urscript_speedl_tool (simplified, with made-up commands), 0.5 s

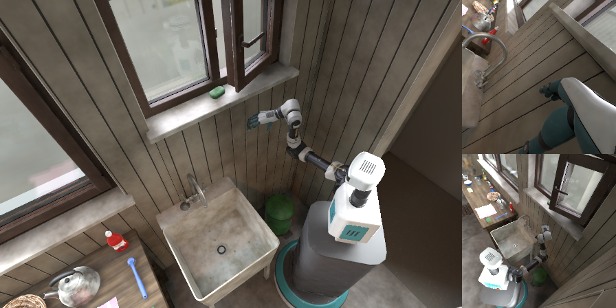R 90 1031 1018, -37 91 17, -92 -35 -16, 96, tips 15 -12 123, 21 106 124, 4 106 125, -13 107 122, -28 104 102. Camera 2372, -5 77 63, 100 6 0

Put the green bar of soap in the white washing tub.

speedl(in_tool([0.017, 0.201, -0.145, -0.32, -0.44, -0.41]), a=5)
rq_move(0)
set_thumb([0.000, 0.000, 0.000])
set_index([0.000, 0.000, 0.000])
set_middle([0.000, 0.000, 0.000])
set_ring([0.000, 0.000, 0.000])
set_little([0.000, 0.000, 0.000])
